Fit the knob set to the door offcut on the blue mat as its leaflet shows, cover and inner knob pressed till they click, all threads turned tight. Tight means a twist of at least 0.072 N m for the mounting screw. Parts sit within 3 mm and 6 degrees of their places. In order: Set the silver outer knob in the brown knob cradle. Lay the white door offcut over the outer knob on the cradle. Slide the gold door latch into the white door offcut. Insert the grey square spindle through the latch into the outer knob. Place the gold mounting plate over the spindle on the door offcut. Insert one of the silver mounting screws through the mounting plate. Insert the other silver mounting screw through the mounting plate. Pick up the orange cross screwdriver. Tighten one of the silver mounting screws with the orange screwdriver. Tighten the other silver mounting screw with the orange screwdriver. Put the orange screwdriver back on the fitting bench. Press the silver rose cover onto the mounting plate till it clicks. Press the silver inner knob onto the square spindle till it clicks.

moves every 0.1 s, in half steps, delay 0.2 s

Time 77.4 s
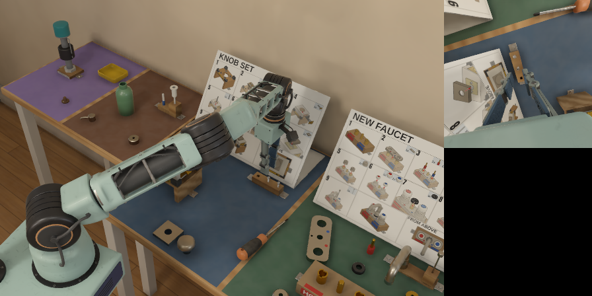C541 R537765536500600500439500421026e495676461

hold
hold
R500514500
R499528498
R499534498
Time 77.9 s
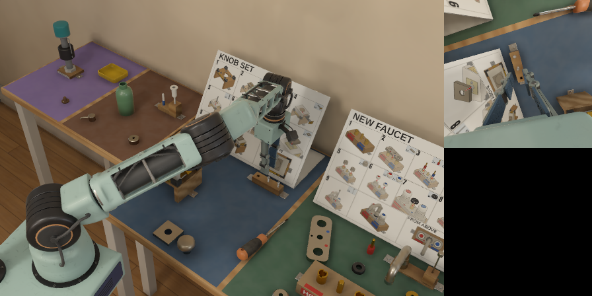C541 R537765536500600500439500421026e495676461

R500532500
R498524501
R500514500
hold
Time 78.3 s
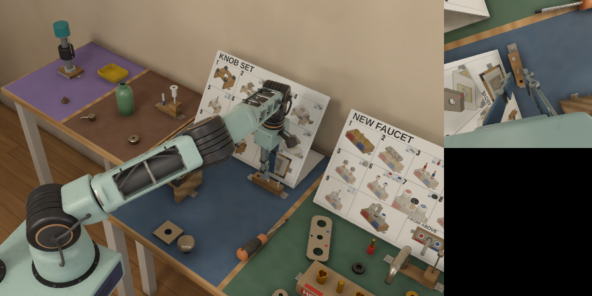C541 R537771536500600500439500421026e496679462

R500502500
R500500500502500499474
R500500500
hold
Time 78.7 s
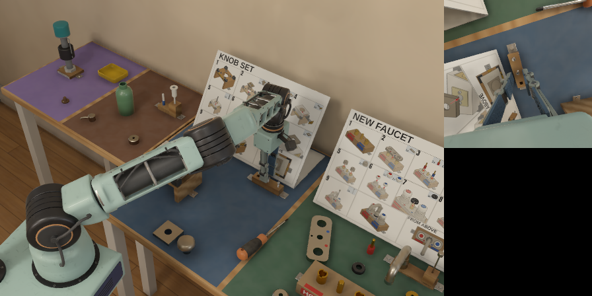C541 R537773536500600500439500421026e496680462

hold
hold
hold
hold
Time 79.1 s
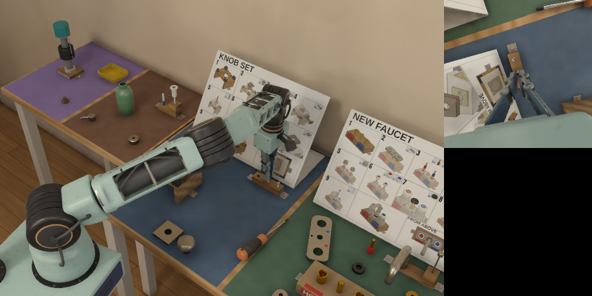C541 R537773536500600501439501421008e496679461

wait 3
R500502500
hold
hold
R500474500
R500446500
R499430498e496474495
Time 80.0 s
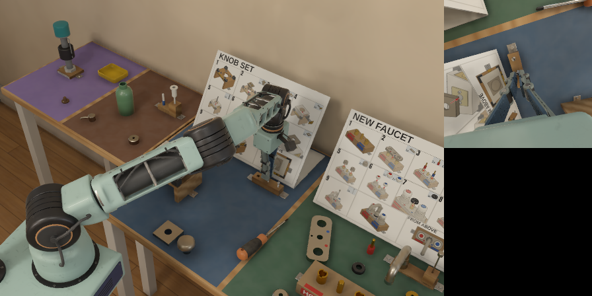C541 R537773536500600500439500421008e496679461

R499434498
R502436499
R500434500
R498436501
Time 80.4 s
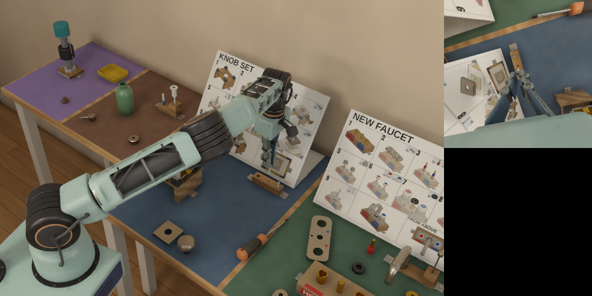C541 R537759536500600501439501421008e495673460

R500436500
R500436500
R498434501498500501500
R486436503
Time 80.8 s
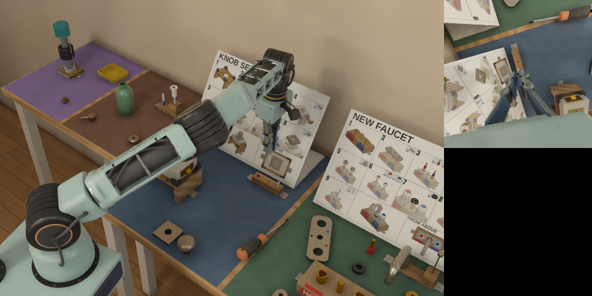C541 R537744536500600501439501421008e492667460

R468440505e485470495
R434450506e481456477
R401464509500500500500e472442470
R383476512e469442473
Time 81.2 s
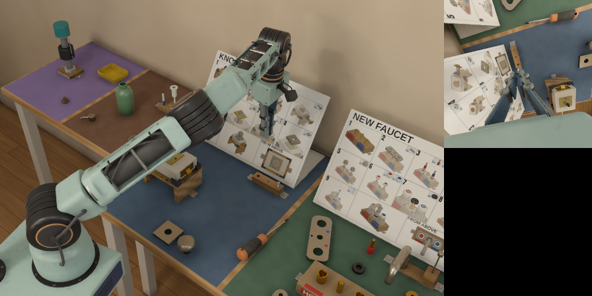C541 R532730537500600500439500421008e489661460

R377484512501498502500e469448477
R379494511e469456484
R377498512501500502500e468462492
R378502514e468466499
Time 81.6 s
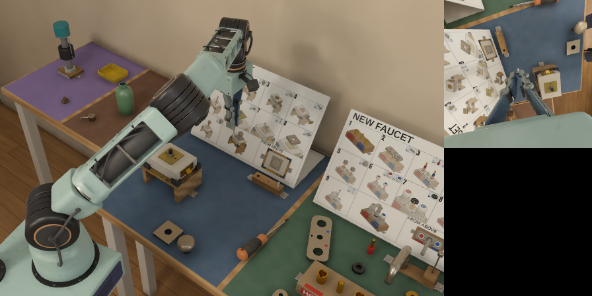C541 R506725539501600501439502421008e482649454

R378506514501498502500e468470505
R379512513e467474509
R383518512e469480515
R402534511503500501500e479490518
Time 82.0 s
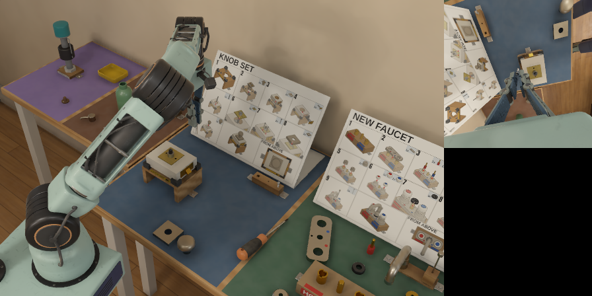C541 R479726542501600502440502420008e474640454

R427552509e493502522
R457564505e504514522
R482562502e511518519
R496538499
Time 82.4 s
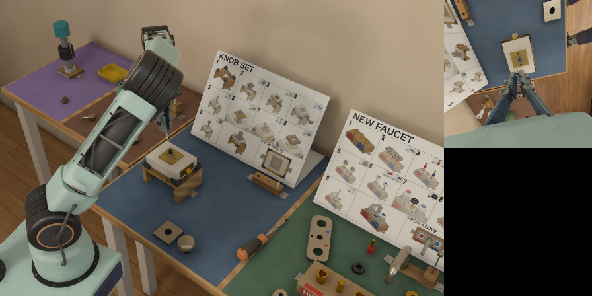C541 R460735544501600502440503420008e469638458

R500512500
hold
hold
hold
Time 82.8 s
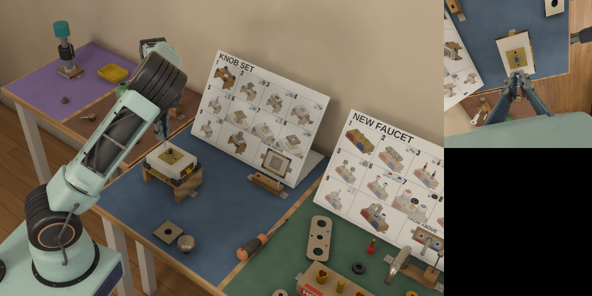C541 R458742544501600503440503420008e471640460

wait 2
R501502497
R502504493498502501500
R504506492496502501500
R504506494496502501500
R503508497
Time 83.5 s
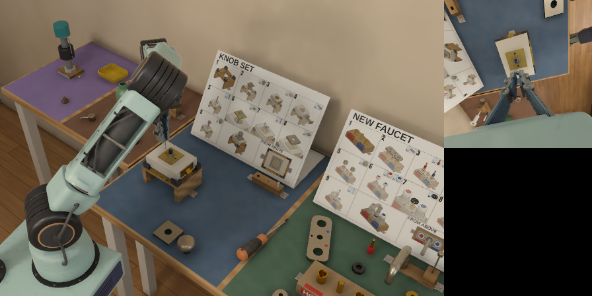C541 R459743543500600502439502421008e471640460

R499510498
R497510499
R500510500
R502512499
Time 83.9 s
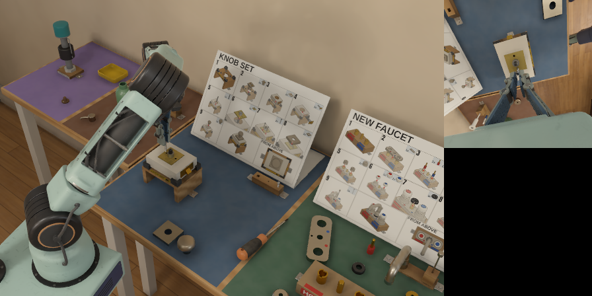C541 R459745542500600501438500421008e472641461

R500512500
R500510500
R500510500
R500510500
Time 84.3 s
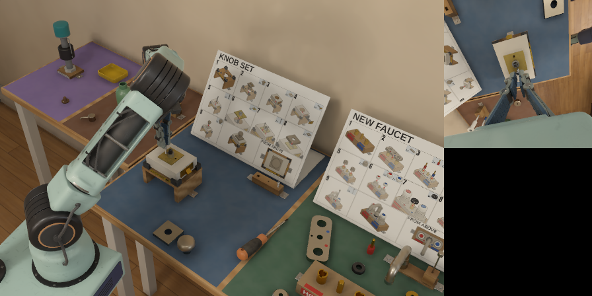C541 R459747542500600500439500421008e472642462

R499510503
R500510500
R500512500
R500512500
